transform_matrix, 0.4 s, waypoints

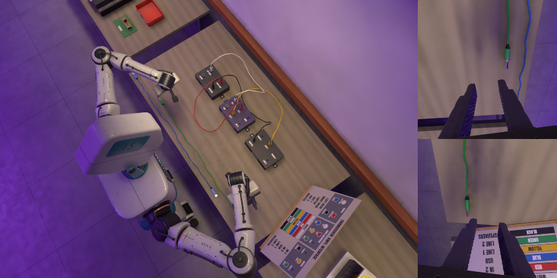R 373 -354 145, 2 -45 -89, 100 -3 4, 36. L 353 400 143, 0 43 -90, -100 -9 -4, 36. Base. Camera 237 -371 1459, 11 29 -95, 84 -53 -6
right matrix: 0.047 0.999 0.019 0.373 0.894 -0.034 -0.446 -0.354 -0.445 0.038 -0.895 0.145; gripper: 0.036
left matrix: 0.099 -0.995 -0.002 0.353 -0.900 -0.091 0.425 0.400 -0.424 -0.040 -0.905 0.143; gripper: 0.036
base: 0.000 0.000 0.000

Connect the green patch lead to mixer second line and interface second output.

right matrix: -0.019 1.000 0.015 0.322 0.764 0.024 -0.645 -0.416 -0.645 -0.001 -0.764 0.059
left matrix: 0.021 -1.000 -0.019 0.300 -0.768 -0.028 0.640 0.413 -0.640 0.001 -0.768 0.057
